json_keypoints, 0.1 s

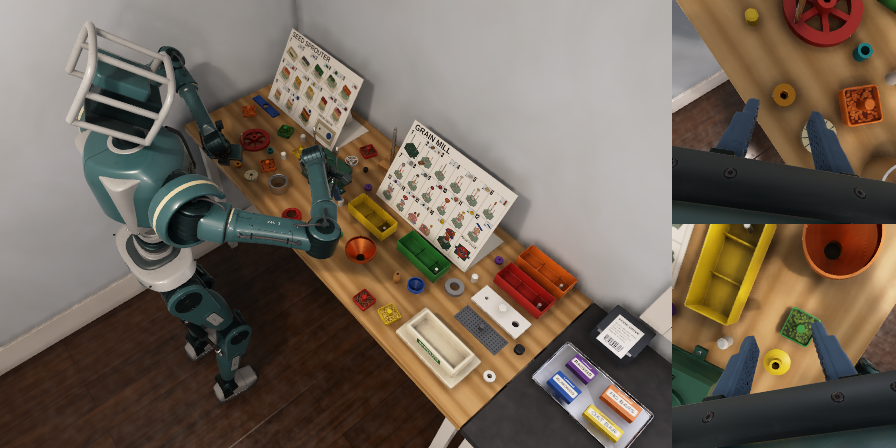R 482 -235 142, 19 -24 -95, -78 -62 0, 54. L 370 206 78, 38 37 -85, 69 -72 0, 49. Base. Camera -162 -1021 1371, 39 47 -79, 77 -64 0
{"right": {"points": [459.4, -206.8, 256.4, 510.7, -212.2, 142.0, 453.1, -257.9, 141.9]}, "left": {"points": [325.2, 162.1, 180.6, 394.5, 181.0, 78.4, 346.5, 230.8, 78.5]}, "base": [0.0, 0.0, 0.000]}

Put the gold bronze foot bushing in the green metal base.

{"left": {"points": [330.5, 166.7, 170.6, 399.7, 185.7, 68.3, 351.7, 235.6, 68.6]}, "base": [-0.1, 0.0, 0.000]}
